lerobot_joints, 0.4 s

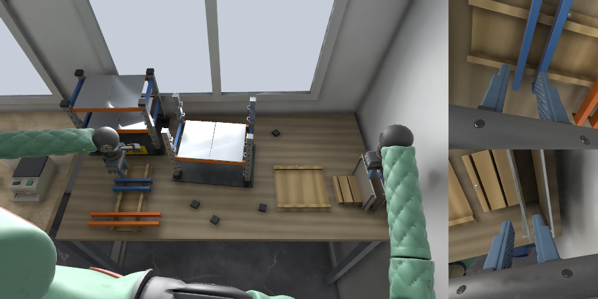R joints 8 54 5 94 49 -103 173, 651 -732 190, 1 -9 -100, 10 -99 9, 24. L joints 68 52 -97 115 -114 74 -17, 628 215 110, 0 0 -100, -99 -10 0, 32. Torso joints 911. Base. Camera 51 -285 1107, 58 9 -81, 11 -99 -3
{"right_j1.pos": 8.0, "right_j2.pos": 53.7, "right_j3.pos": 5.3, "right_j4.pos": 93.6, "right_j5.pos": 48.6, "right_j6.pos": -103.3, "right_j7.pos": 172.6, "right_grip.pos": 22, "left_j1.pos": 67.6, "left_j2.pos": 51.8, "left_j3.pos": -96.5, "left_j4.pos": 115.2, "left_j5.pos": -113.8, "left_j6.pos": 74.5, "left_j7.pos": -16.7, "left_grip.pos": 29, "t1.pos": 910.8, "forward.pos": 0.0, "left.pos": 0.0, "turn_left.pos": 0.0}

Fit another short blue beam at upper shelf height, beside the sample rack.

{"right_j1.pos": 7.9, "right_j2.pos": 53.7, "right_j3.pos": 5.3, "right_j4.pos": 93.7, "right_j5.pos": 48.6, "right_j6.pos": -103.4, "right_j7.pos": 172.7, "right_grip.pos": 22, "left_j1.pos": 67.1, "left_j2.pos": 51.2, "left_j3.pos": -96.7, "left_j4.pos": 114.6, "left_j5.pos": -114.5, "left_j6.pos": 74.1, "left_j7.pos": -16.5, "left_grip.pos": 29, "t1.pos": 910.6, "forward.pos": 0.0, "left.pos": 0.0, "turn_left.pos": 0.0}
